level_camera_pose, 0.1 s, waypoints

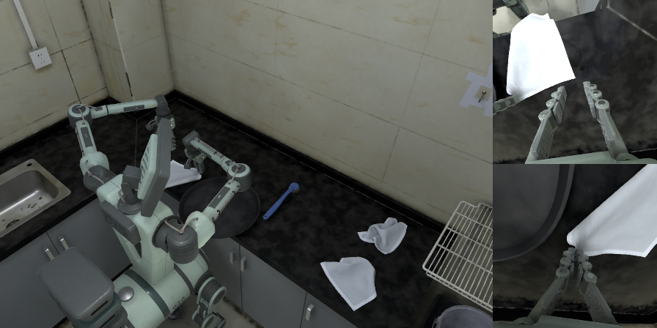R -234 1269 1341, 5 96 26, -82 -11 57, 3. L -389 1203 1450, 0 100 0, -76 0 65, 37. Camera 2027, -1 68 74, 100 1 0
R441817585505596526418489557003 L403801612500600500424500565037

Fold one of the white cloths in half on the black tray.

R441817585506596526418490557004
